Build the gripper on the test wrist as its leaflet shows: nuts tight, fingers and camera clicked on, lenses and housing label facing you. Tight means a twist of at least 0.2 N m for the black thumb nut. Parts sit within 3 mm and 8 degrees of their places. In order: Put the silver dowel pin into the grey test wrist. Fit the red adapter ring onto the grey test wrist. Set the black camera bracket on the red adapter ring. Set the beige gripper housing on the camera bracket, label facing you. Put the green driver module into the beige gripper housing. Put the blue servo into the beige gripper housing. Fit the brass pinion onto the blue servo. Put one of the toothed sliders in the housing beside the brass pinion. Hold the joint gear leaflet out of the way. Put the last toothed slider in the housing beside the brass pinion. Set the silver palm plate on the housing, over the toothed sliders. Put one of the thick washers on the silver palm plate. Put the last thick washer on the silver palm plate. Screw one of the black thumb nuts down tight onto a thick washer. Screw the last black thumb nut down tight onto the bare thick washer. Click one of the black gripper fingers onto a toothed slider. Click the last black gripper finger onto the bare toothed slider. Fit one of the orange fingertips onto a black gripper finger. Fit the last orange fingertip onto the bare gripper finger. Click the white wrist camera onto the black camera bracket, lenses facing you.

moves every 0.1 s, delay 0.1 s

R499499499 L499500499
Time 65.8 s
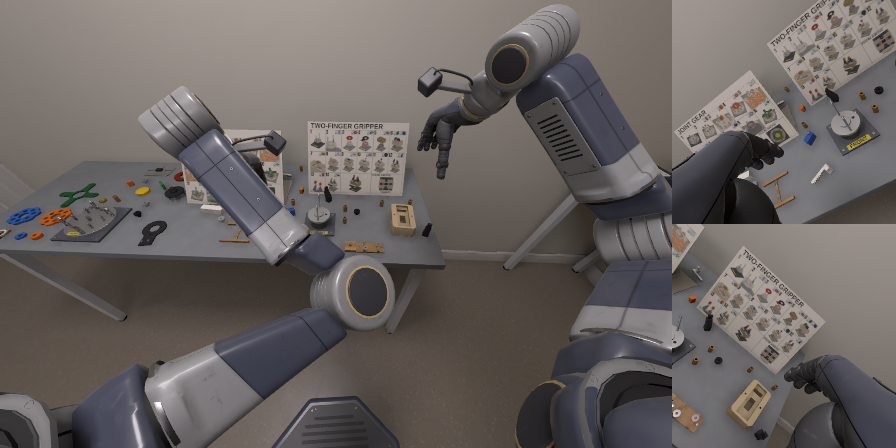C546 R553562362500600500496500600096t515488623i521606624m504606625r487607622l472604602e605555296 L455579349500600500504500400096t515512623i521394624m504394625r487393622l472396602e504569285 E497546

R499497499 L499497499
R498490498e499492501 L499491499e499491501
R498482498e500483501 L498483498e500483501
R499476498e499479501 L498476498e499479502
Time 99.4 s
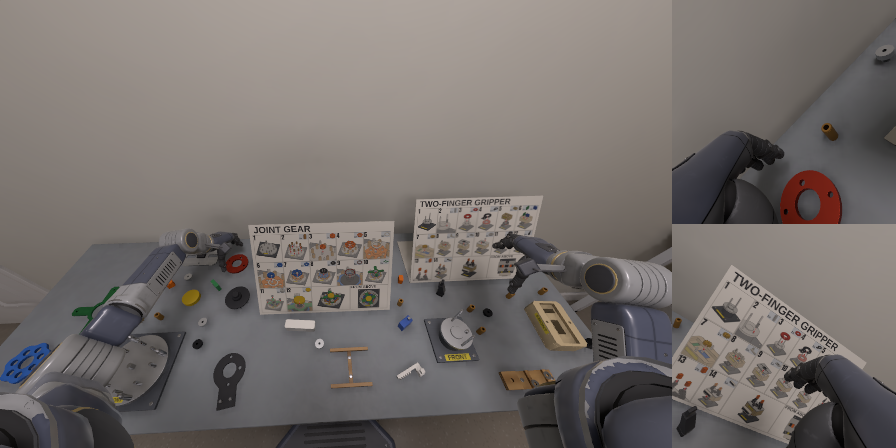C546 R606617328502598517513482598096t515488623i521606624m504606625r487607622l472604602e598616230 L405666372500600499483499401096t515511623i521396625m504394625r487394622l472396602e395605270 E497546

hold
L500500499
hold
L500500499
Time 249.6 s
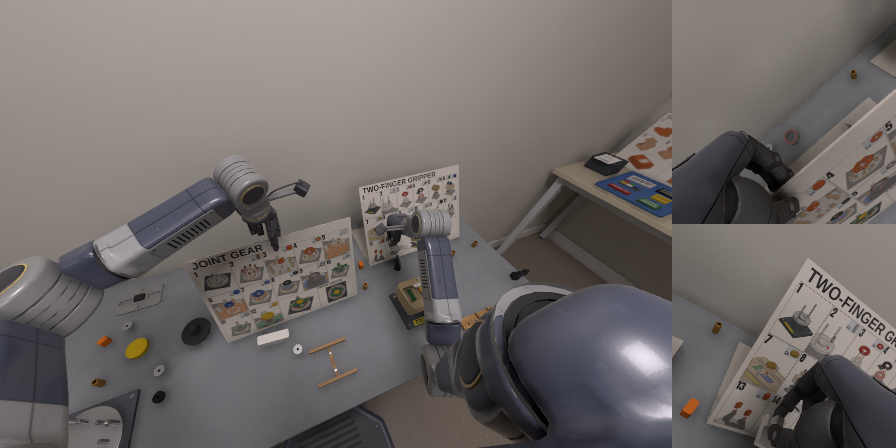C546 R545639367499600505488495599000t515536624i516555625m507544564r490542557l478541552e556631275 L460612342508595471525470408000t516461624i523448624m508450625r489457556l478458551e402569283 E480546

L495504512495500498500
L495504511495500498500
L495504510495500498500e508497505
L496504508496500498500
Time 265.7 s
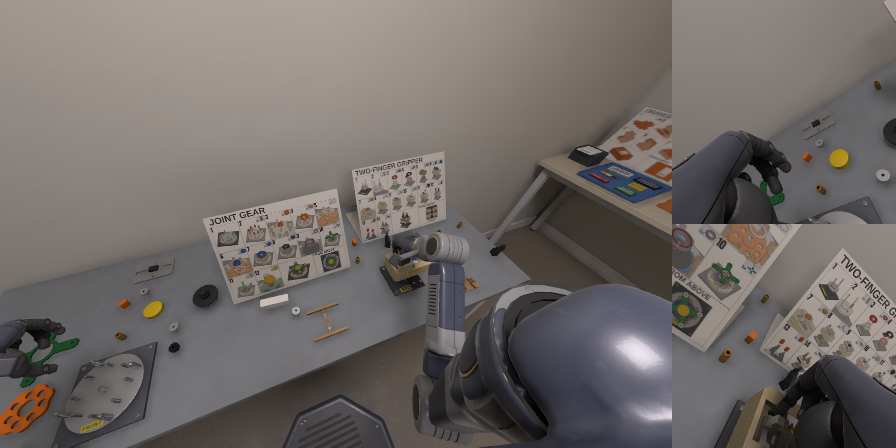C546 R550645354503600506472495596005t515533624i516562625m506544572r490541565l479540559e549634261 L364617282491598515549517414048t515491626i521412628m505444613r490460566l479461560e402606185 E480546

Rr500499501 Li495487497m501507471
Rm500500501 Lm501502490
Lm500500496
Lm500500498
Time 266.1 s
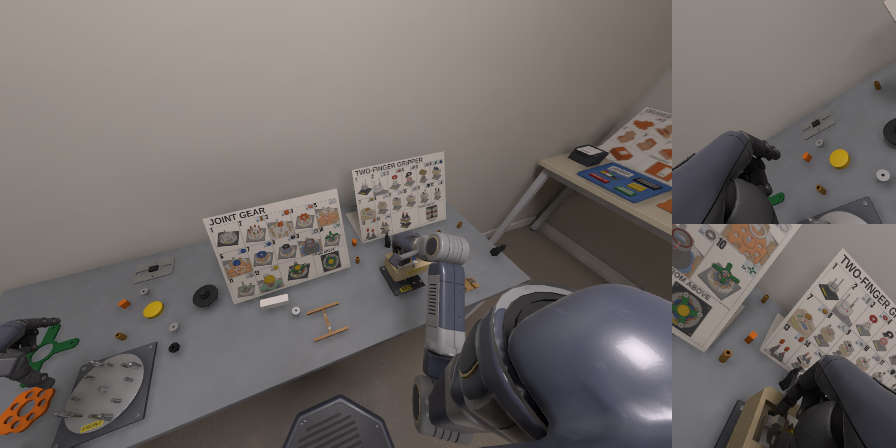C546 R550645354503600506472495596005t515533624i516562625m506544574r490540566l478539560e549634261 L364617282491598515549517414070t515512623i516395624m506457577r490460566l479461560e402606185 E480546

hold
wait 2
R501492499 L500504508499501500500t500488502i499507501
R503484499 L498510518498502499500t500483502i499512501
R509476500501501501500 L495517528497503499500t500484501i500512500
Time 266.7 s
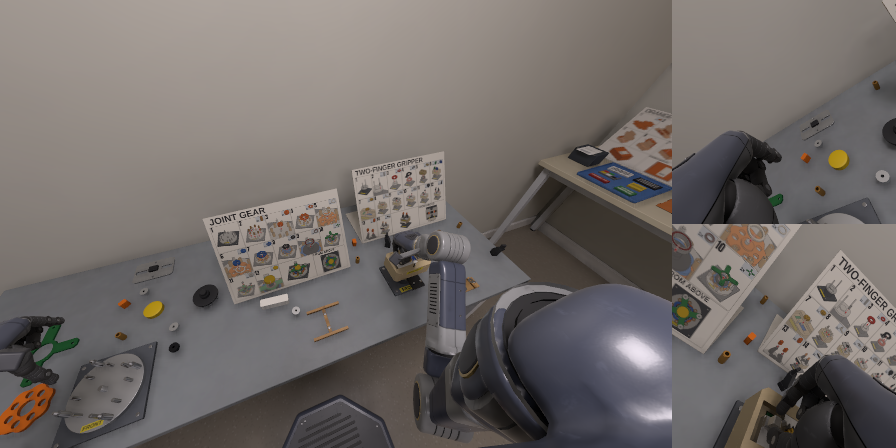C546 R550643354503600506472495596005t515533624i516562625m506544574r490540566l478539560e549634262 L363618284492599514548516414062t515507624i515401626m506457574r490460566l479461560e400606186 E480546

R517470501502503502500 L494522536497504498500t500489500i500506499
R527466501504504503500 L494524541496505498500t500490499i500508499e477495532
R532465501505504503500 L494524543496505499500t500487500i500512500e478493535
R533466501505504503500 L494525543496505499500t500487500i500512500e481493538
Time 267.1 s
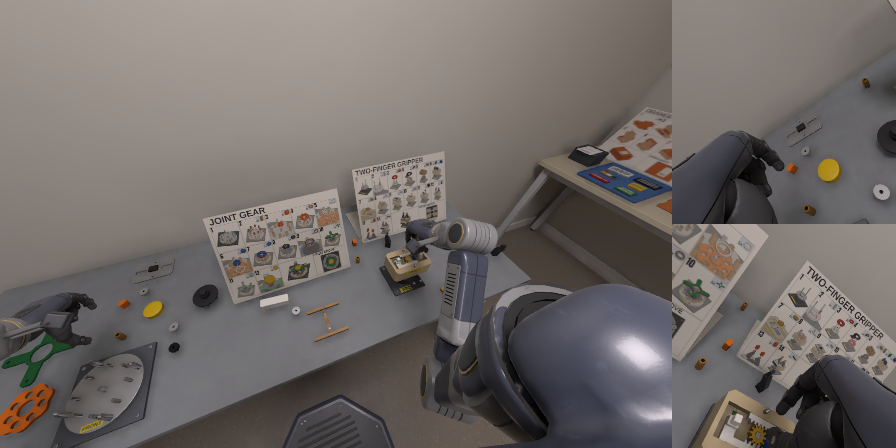C546 R559630355500599511477489597005t515533624i516562625m506544574r490540566l478539560e554633268 L361628300496600508542509410040t515490624i515413625m506457574r490460566l479461560e392604198 E480546

R530469501504504503500 L494525543496505498500t500490500i500512500e484493540
R523477501503503503500 L494524541497504498500t500497500i500505500m500500499e487493541
R515485501502502502500 L494522537497504499500t501482496i502520496m500500497r500500498l500500498e490493538
R508493500 L495516528498503500500t500501500i500502500m500499500r501500500l501500500
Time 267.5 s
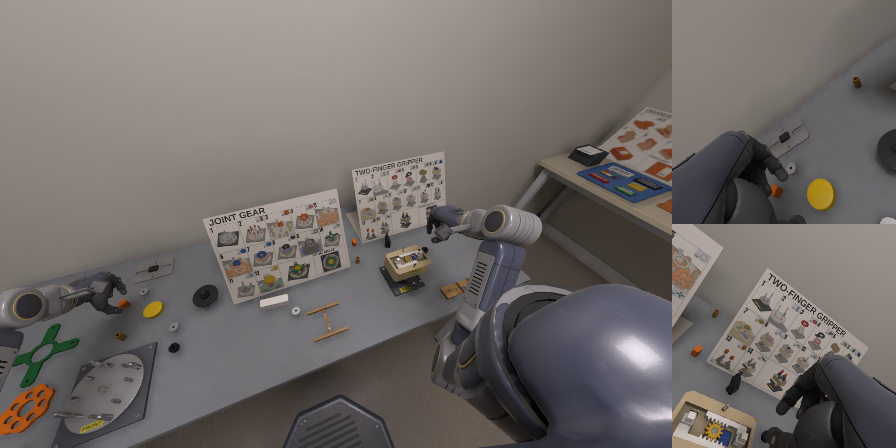C546 R570618355497599517482483597005t515533624i516562625m506544574r490540566l478539560e562630275 L358640319500600502536502407023t515479624i515426625m506457574r490460566l479461560e384601216 E480546

L496510518499502500500t501486497i502516496m500500499r500500499l500500499
R501499498 L498504508t500507502i499493502m500500502r500500501l500500501
Lt500505501
Lr500500501
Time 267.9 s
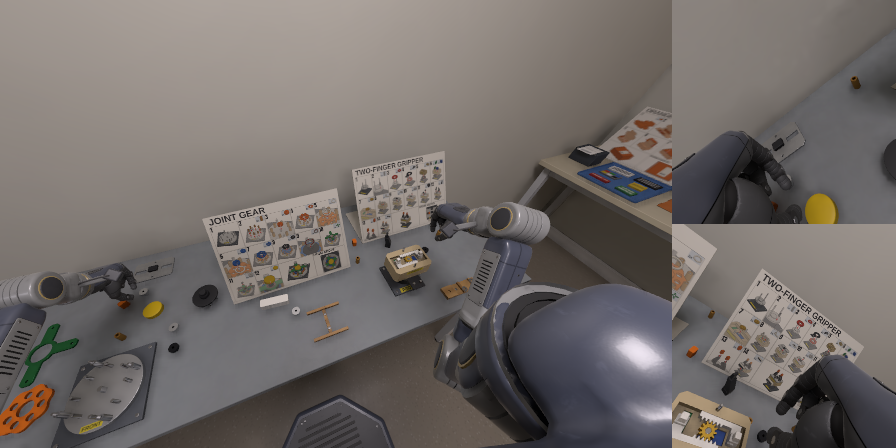C546 R571616355497599517483483597005t515533624i516562625m506544574r490540566l478539560e563630276 L356644326500600500533500406011t515472624i516435624m506457573r490460565l479461559e382599225 E480546

hold
hold
hold
R500500500
hold
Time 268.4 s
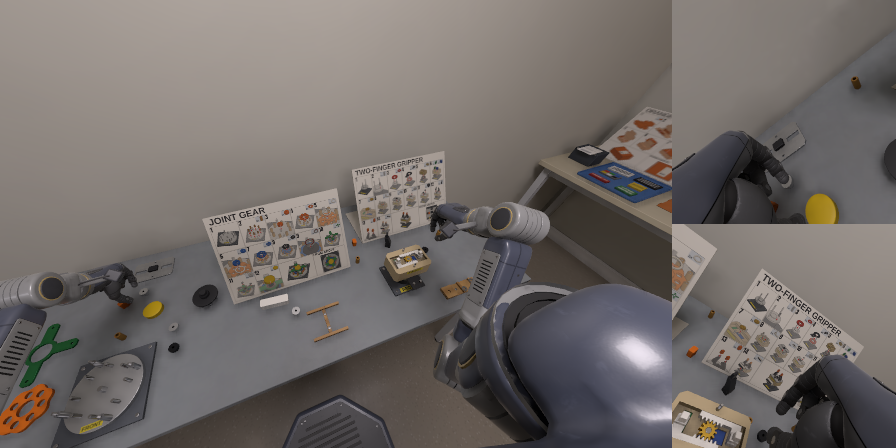C546 R571616355497599517483483597005t515533624i516562625m506544574r490540566l478539560e563630277 L356644326500600500534500406020t515478624i515429626m506457574r490460566l479461559e382599225 E480546

R500500499
hold
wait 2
B506502500
B518505500
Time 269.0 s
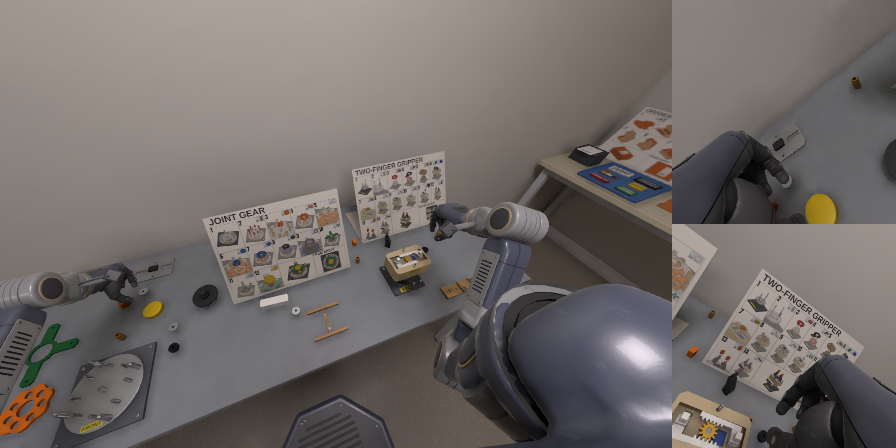C546 R570617356497599517483483597005t515533624i516562625m506544574r490540566l478539560e563630277 L356644326500600500534500406020t515478624i515429626m506457574r490460566l479461559e382599225 E480546

B530509500
B539512500
B545514500
B549515500
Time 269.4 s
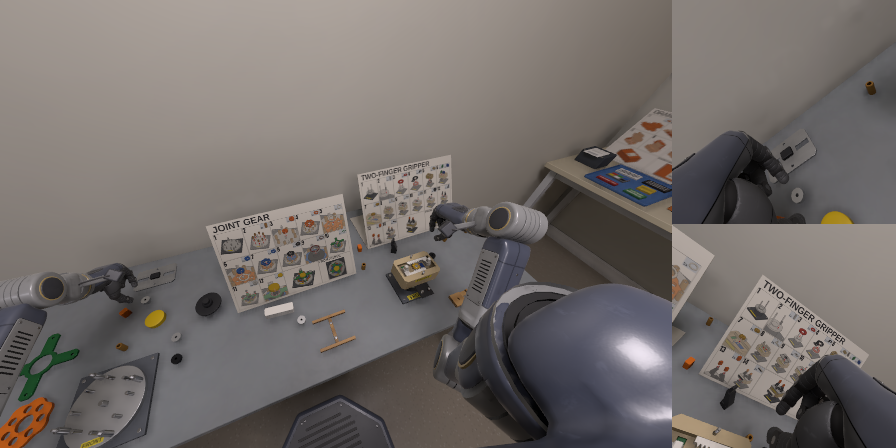C546 R570617356497598517483482597005t515533624i516562625m506544574r490540566l478539560e562630278 L356643326500600500534500406020t515478624i515429626m506457574r490460566l479461559e381599226 E480546

B548515499
B544513499
B536511500
B526508500
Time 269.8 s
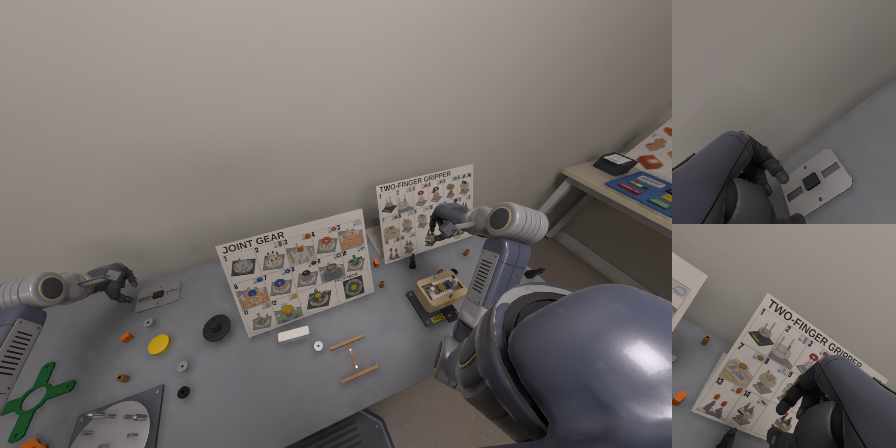C546 R571617355497599517483483597005t515533624i516562625m506544574r490540566l478539560e564630276 L357644326500600500533500406020t515478624i515429626m506457574r490460566l479461559e383599224 E480546

B515504500
hold
hold
hold
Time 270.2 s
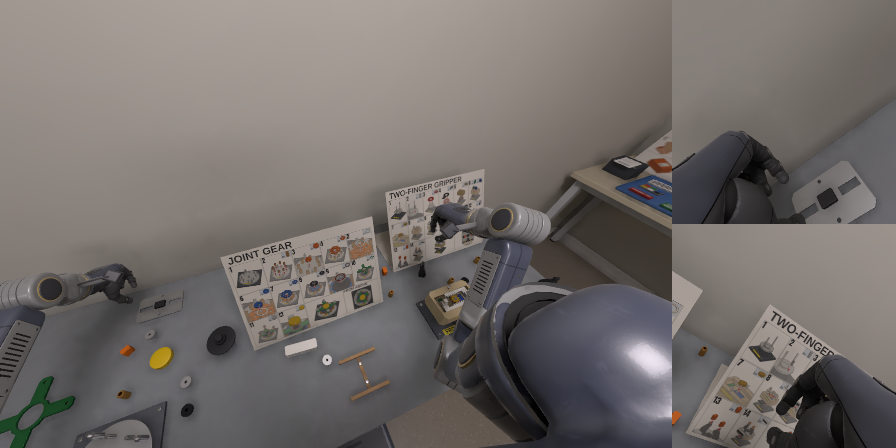C546 R571617355497599517483483597005t515533624i516562625m506544574r490540566l478539560e564630275 L357644325500600500533500406020t515478624i515429626m506457574r490460566l479461559e383599223 E480546

hold
hold
hold
hold
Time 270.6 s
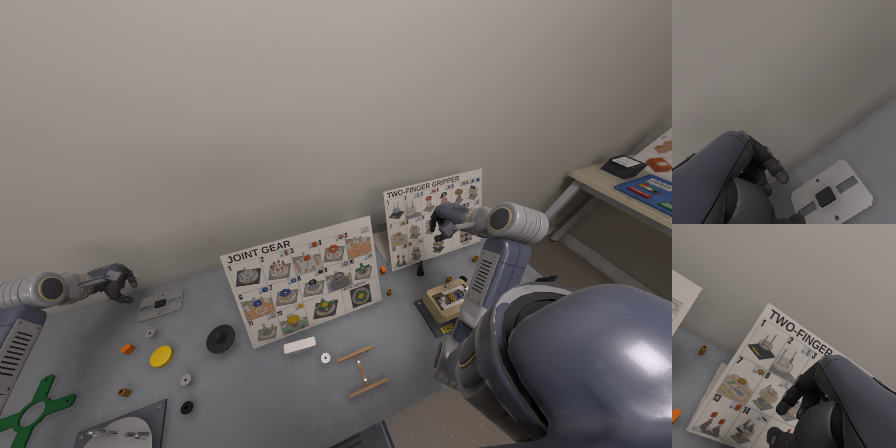C546 R570617356497599517483483597005t515533624i516562625m506544574r490540566l478539560e563630277 L356644326500600500534500406020t515478624i515429626m506457574r490460566l479461559e382599225 E480546

hold
hold
R501500499 L501499499
L500503502
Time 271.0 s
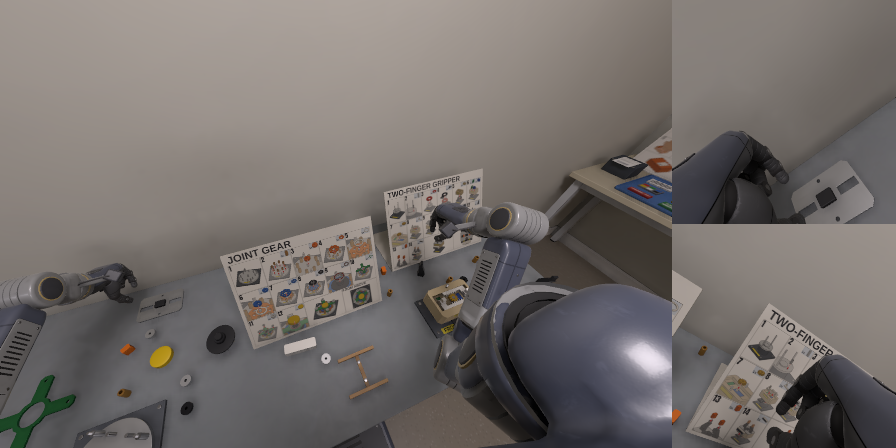C546 R570617356497598517483483597005t515533624i516562625m506544574r490540566l478539560e563630277 L356644326500600500534500406020t515478624i515429626m506457574r490460566l479461559e382599225 E480546

L498511506
L497521510
L495530514
L495534514
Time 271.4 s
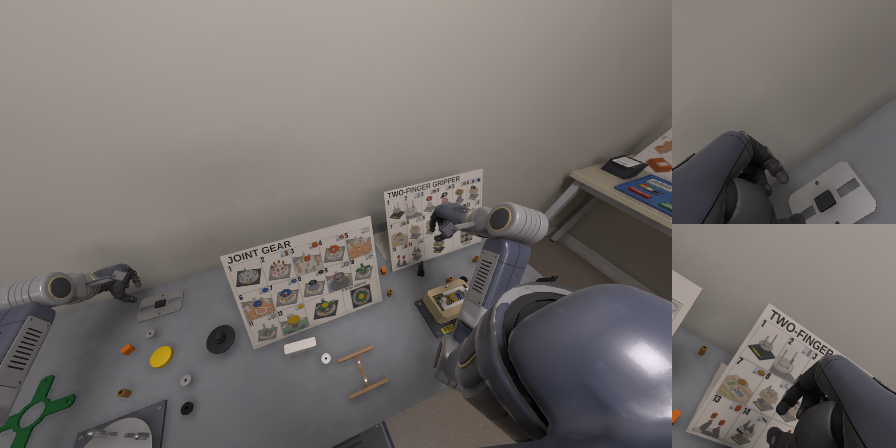C546 R570617356497599517483483597005t515533624i516562625m506544574r490540566l478539560e563630277 L355649329500600500533500406020t515478624i515429626m506457574r490460566l479461559e383600228 E480546

L497534509
L498529504
L500523501e504504507
L501514500
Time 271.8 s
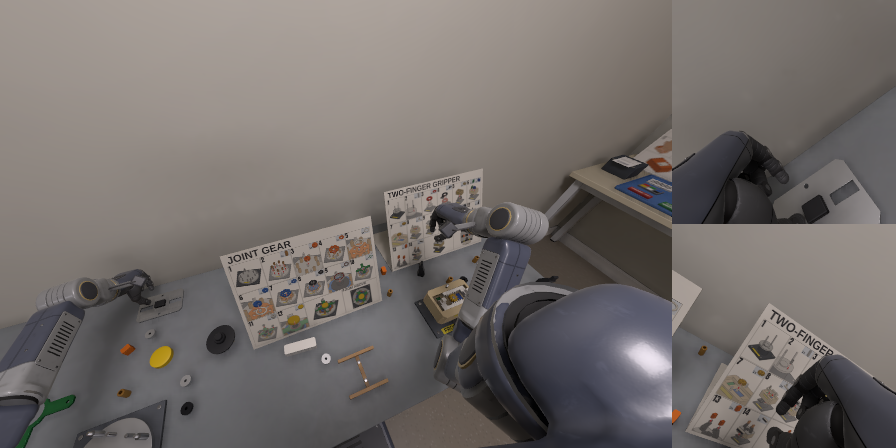C546 R571617356497599517483483597005t515533624i516562625m506544574r490540566l478539560e563630276 L354664333500600500533500406020t515478624i515429626m506457574r490460566l479461559e387603235 E480546

L500506499
hold
hold
L502504497
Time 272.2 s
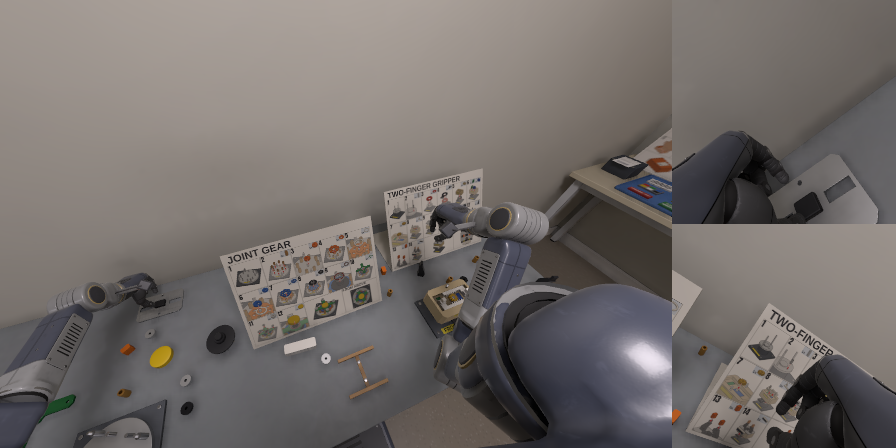C546 R571617356497598517483483597005t515533624i516562625m506544574r490540566l478539560e563630276 L354668333500600500533500406020t515478624i515429626m506457574r490460566l479461559e387604236 E480546

L504510495
L503512495
L502511496
L502510498
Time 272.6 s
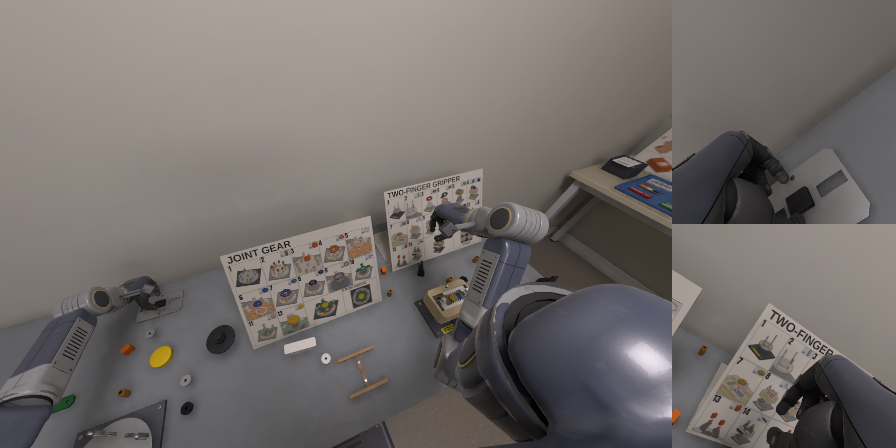C546 R571617356497599517483483597005t515533624i516562625m506544574r490540566l478539560e563630276 L354671332500600500534500406020t515478624i515429626m506457574r490460566l479461559e388606235 E480546

L501508499
L500504500
hold
Li500498500
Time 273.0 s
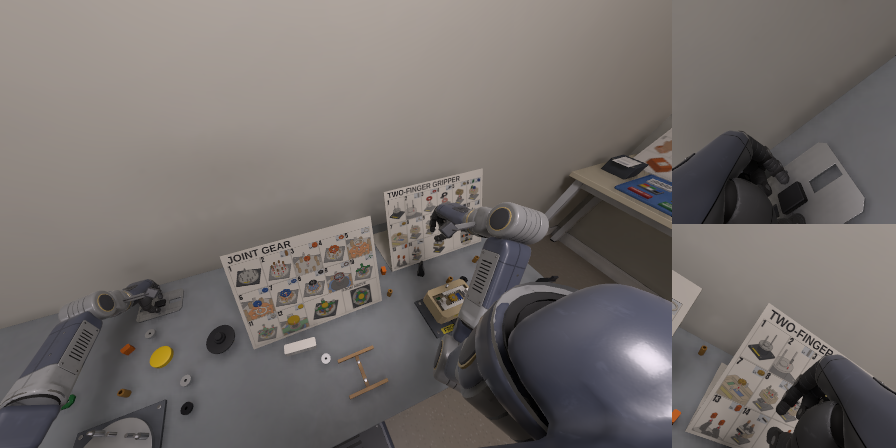C546 R570617356497598517483483597005t515533624i516562625m506544574r490540566l478539560e563630277 L355675332500600500534500406020t515478624i515430626m506457574r490460566l479461559e389607236 E480546

hold
L501500499
R500499499 L501496499i499498500
L501491499i499498500
L500487499
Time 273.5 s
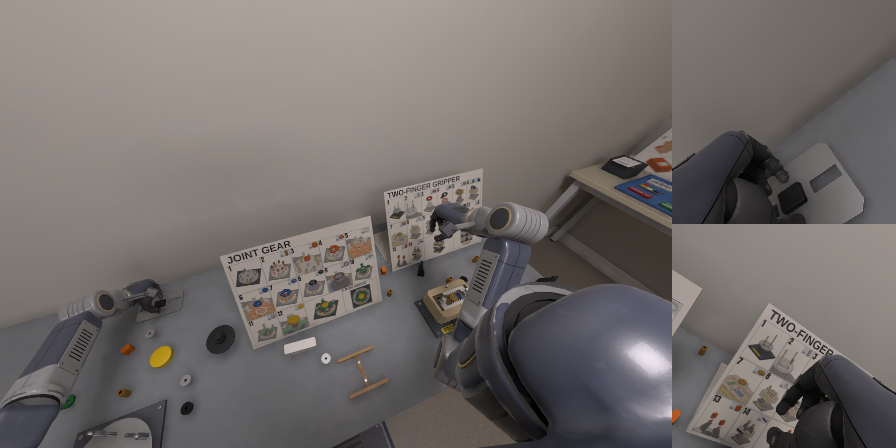C546 R570617356497599517483483597005t515533624i516562625m506544574r490540566l478539560e563630277 L355674332500600500533500406021t515478624i515428625m506457574r490460566l479461559e389607235 E480546

L500488499i500501500
L500493499i500501500
L501497499
hold
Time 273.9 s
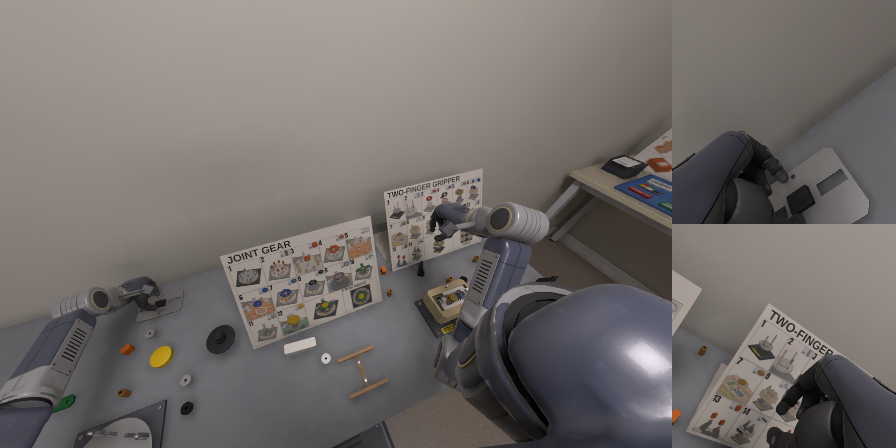C546 R570617356497598517483483597005t515533624i516562625m506544574r490540566l478539560e563630277 L355670332500600500534500406021t515478624i515428625m506457574r490460566l479461559e388606235 E480546

hold
L500505499
L500510499
L501511499
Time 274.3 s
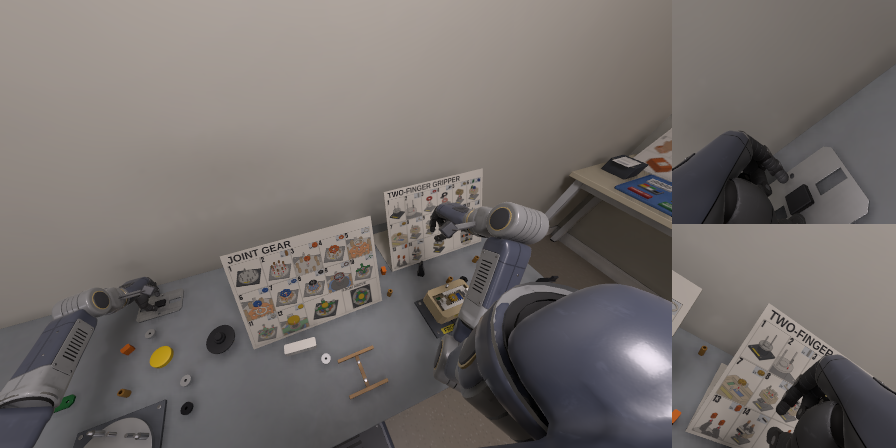C546 R570617356497598517483483597005t515533624i516562625m506544574r490540566l478539560e563630277 L354672332500600500534500406021t515478624i515428625m506457574r490460566l479461559e389606235 E480546

L501509499
L500505499
hold
L501501499
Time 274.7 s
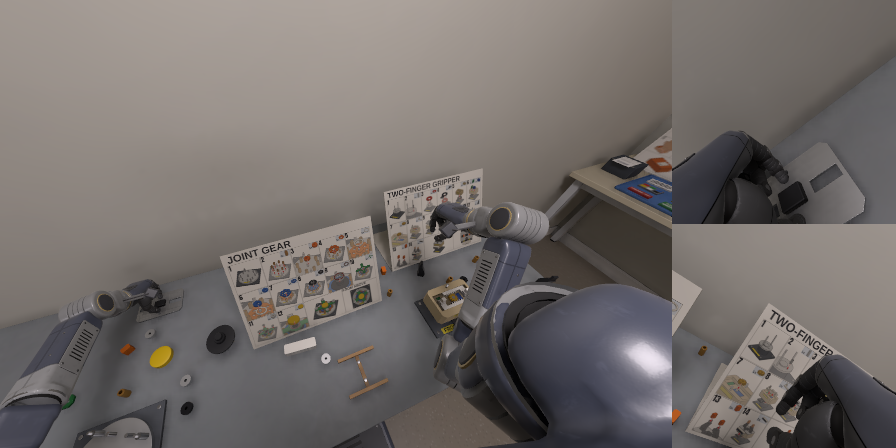C546 R570617356497598517483483597005t515533624i516562625m506544574r490540566l478539560e563630277 L354675332500600500534500406021t515478624i515428625m506457574r490460566l479461559e390607236 E480546

hold
Lt500496500i500504500
Lt500495500i500505500
hold
Lt500495500i500506500
Lt500496500i500506500
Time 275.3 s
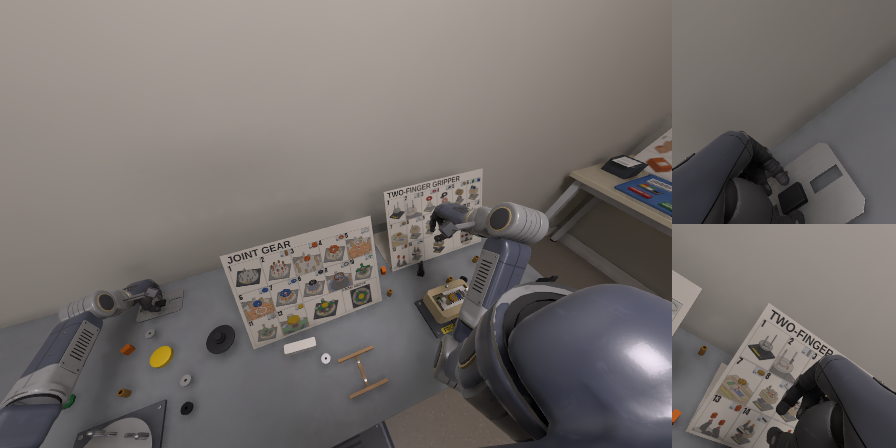C546 R570617356497599517483483597005t515533624i516562625m506544574r490540566l478539560e563630277 L354674332500600501534500406015t515474624i515431626m506457574r490460566l479461559e390607236 E480546

Lt500496500i501506500
Lt500501500i501507500
Lt500501500i501507500
Li501507500
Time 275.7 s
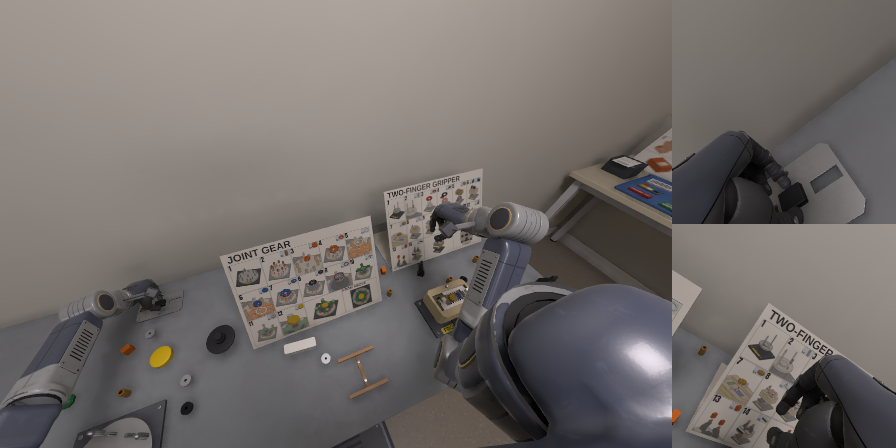C546 R570617356497598517483483597005t515533624i516562625m506544574r490540566l478539560e563630277 L354674332500600501534501406010t515472625i515436626m506457574r490460566l479461559e390607236 E480546

Lt500496499i501506498
Lt500489497i501510496m500500498r500500498l500500498
Lt501484496i502514495m500500497r500500497l501500497
Lt501484496i502514495
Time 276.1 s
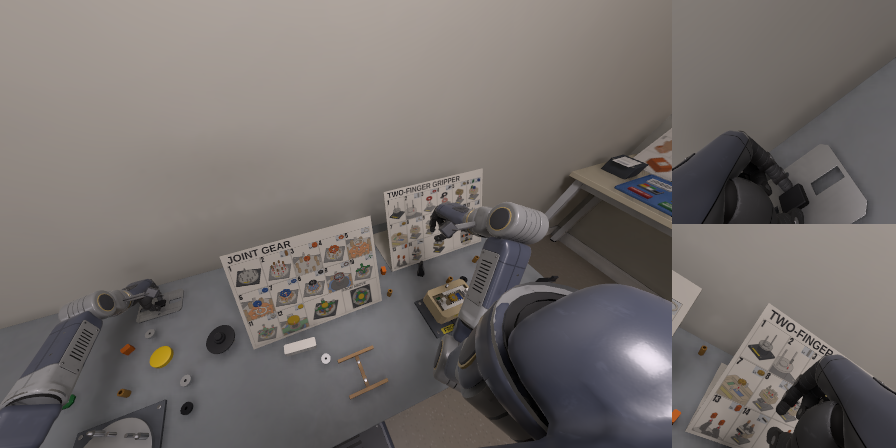C546 R570617356497599517483483597005t515533624i516562625m506544574r490540566l478539560e563630277 L354674332500600501534501406009t515472624i516439626m506456574r490460566l479461559e390607236 E480546

Lm500500497r500500497l501499497
Lm500500497r500500497
Lm500500497l500500498
Lm500500497r500500497l500500498
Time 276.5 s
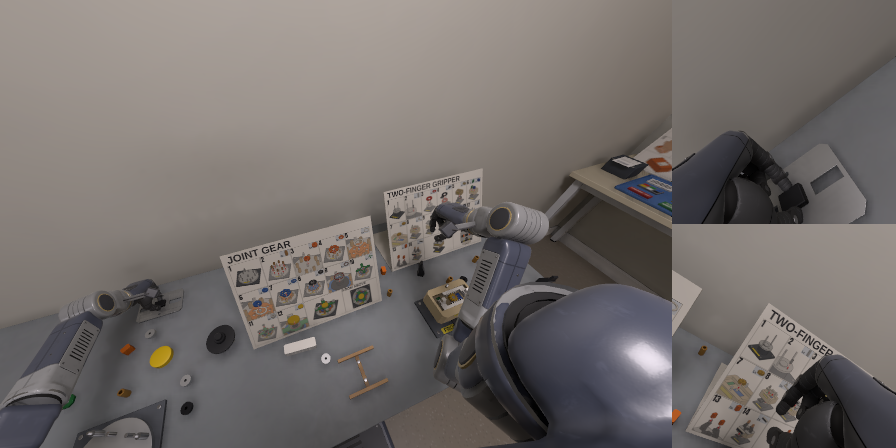C546 R570617356497598517483483597005t515533624i516562625m506544574r490540566l478539560e563630277 L354674332500600501534501406008t515471624i515439626m506456570r490460562l479460555e390607236 E480546

L501500498
L501495498m500500497r500499497l500499498e496495500
L500486499
L499472499m500500497r500499498l500499498
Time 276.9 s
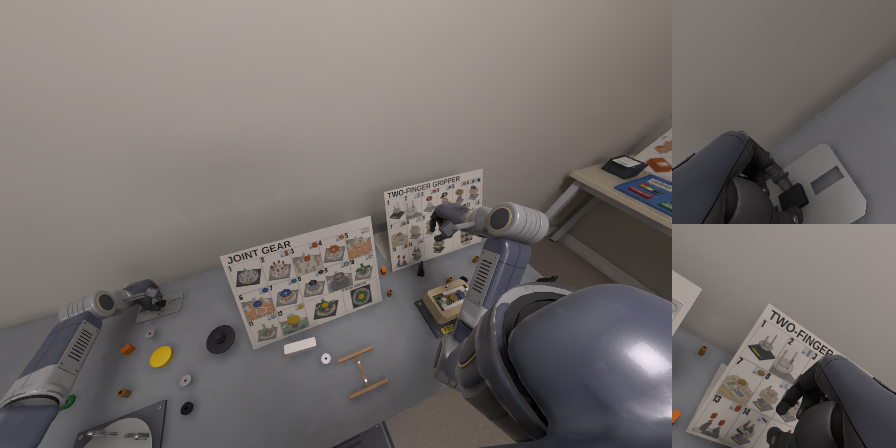C546 R570617356497599517483483597005t515533624i516562625m506544574r490540566l478539560e563630276 L355673332500600500533500406008t515471624i515439626m507456567r490460558l479460553e389607235 E480546

L501461499
L501452499m500499497r500499499l500499499
L500447499e486482496
L501446500e485479498
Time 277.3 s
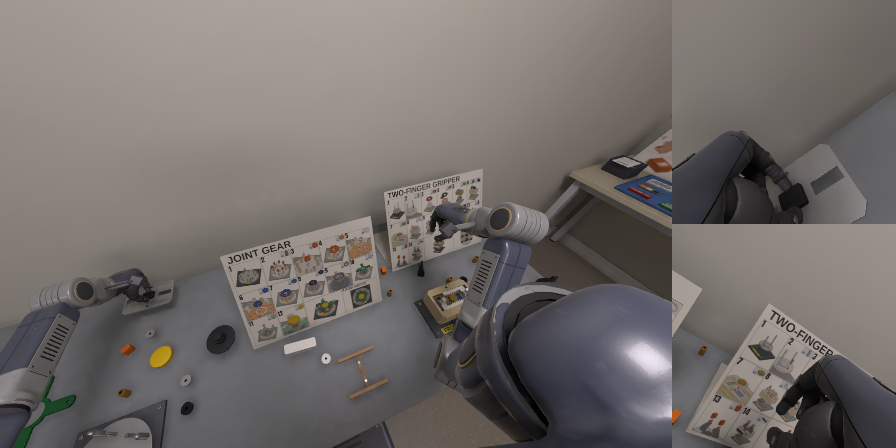C546 R571617356497598517483483597005t515533624i516562625m506544574r490540566l478539560e563630276 L355656332500600500534500406009t515471624i515439626m507455564r490459557l478459551e386603232 E480546

L501447500r499499499e487478500
L500447499e488478502
L502447498e489478502
L509449496e490479500
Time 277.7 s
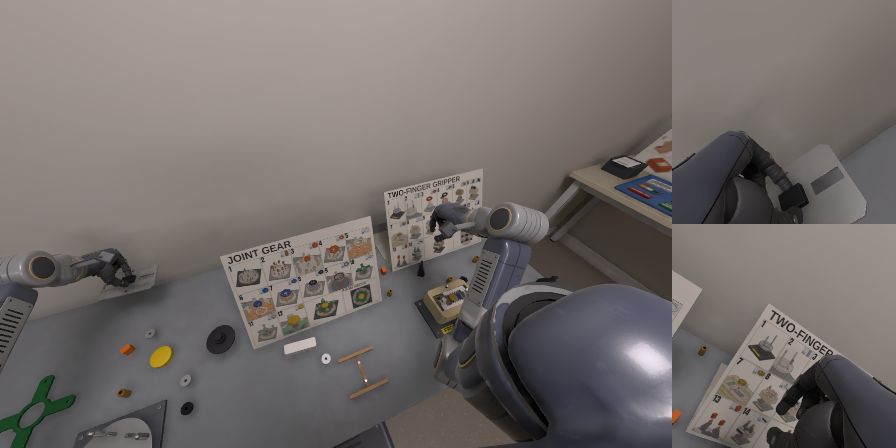C546 R571617356497599517483483597005t515533624i516562625m506544574r490540566l478539560e563630276 L355633332500600500534500406009t515471624i515439626m507455563r490458556l478458551e380593231 E480546

L519454493e492482497
L532468488
L543483483
L548494481
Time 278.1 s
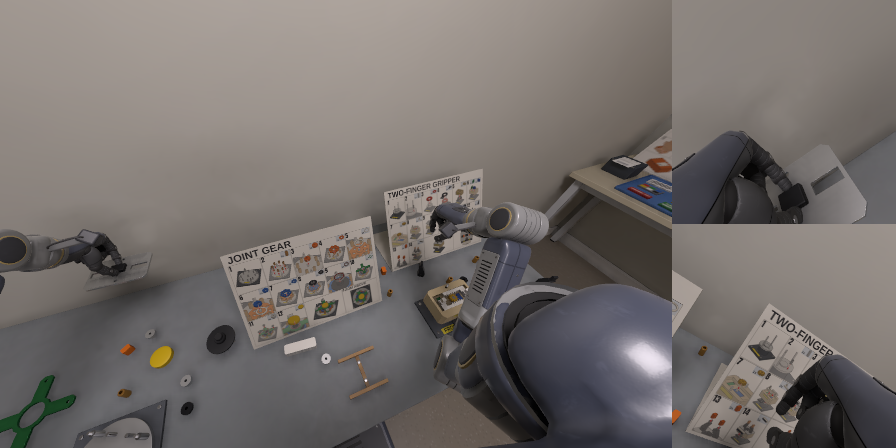C546 R571617356497599517483483597005t515533624i516562625m506544574r490540566l478539560e563630276 L365616328500600500534501406009t515471624i515439626m507455563r490458556l478458551e377587229 E480546

L549500481e503509489
L550503481e504509491
L550504481e505510494
L550503481e505510497
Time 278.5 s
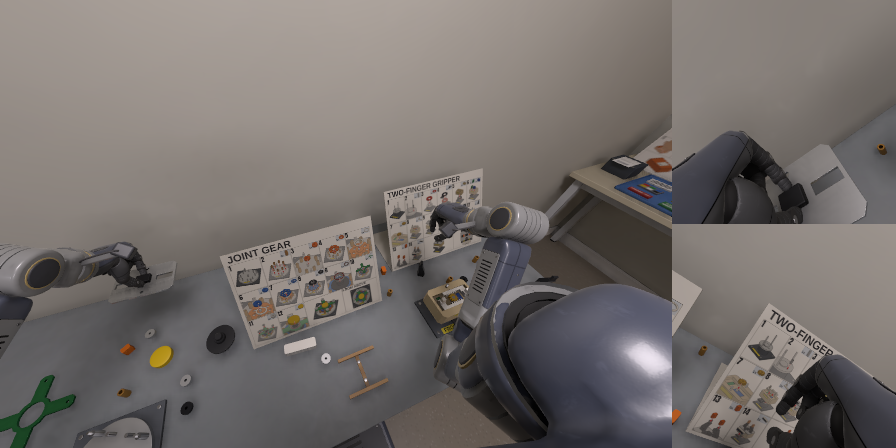C546 R570617356497599517483483597005t515533624i516562625m506544574r490540566l478539560e563630277 L387616320500600501534501406009t515471624i515439626m507455563r490458556l478458551e378591223 E480546

L550503481e505509501
L549503481e504508505
L550503481e504508509
L550503482e505508515
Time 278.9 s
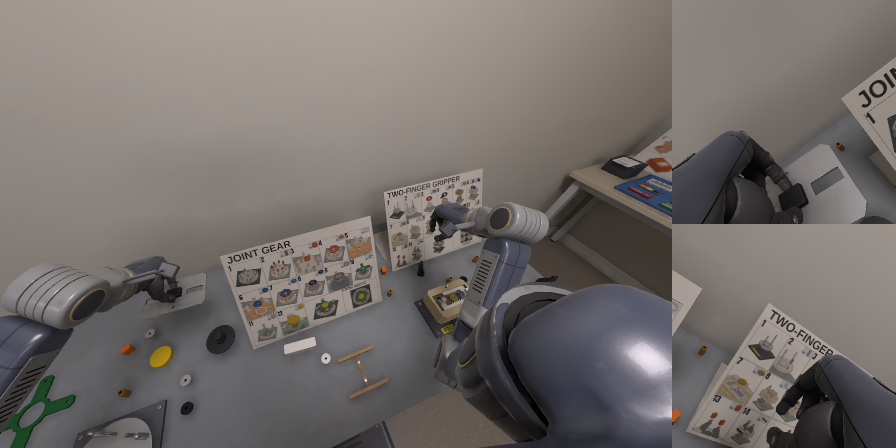C546 R570617356497599517483483597005t515533624i516562625m506544574r490540566l478539560e563629277 L408617311500600501534501406009t515471624i515439626m507455563r490458556l478458551e380595222 E480546

L550503483e505507522
L551503486e506506531
L551503490e510506541
L552503495e515505550
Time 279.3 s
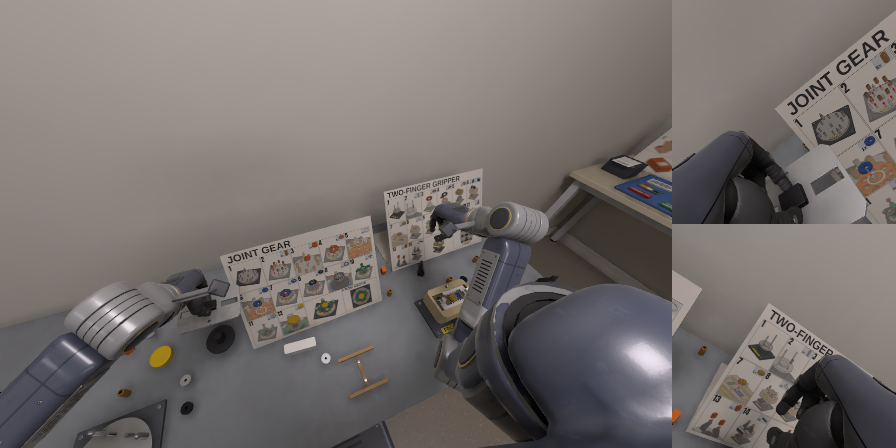C546 R570617356497599517483483597005t515533624i516562625m506544574r490540566l478539560e563630277 L430619305500600501534501406009t515471624i515439626m507455563r490458556l478458551e383599232 E480546

L553504499e522505555
L552504504500499500500e529504557
L551504508e535503554
L551503512e539501550
